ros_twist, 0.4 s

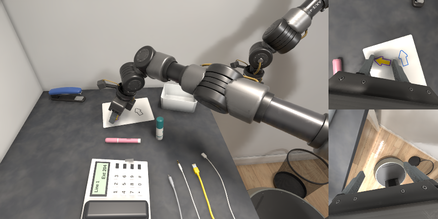R 457 13 61, 0 0 -100, 0 -100 0, 110. L 791 399 19, 35 20 -92, 48 -88 -1, 51. Camera 287 687 545, 49 -57 -66, -73 -68 4

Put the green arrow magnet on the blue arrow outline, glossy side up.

right_twist: {linear: {x: 0.000, y: 0.000, z: 0.000}, angular: {x: 0.00, y: 0.00, z: 0.00}}
right_gripper: {position: 0.110}
left_twist: {linear: {x: -0.013, y: -0.028, z: 0.066}, angular: {x: 0.01, y: 0.03, z: -0.11}}
left_gripper: {position: 0.018}
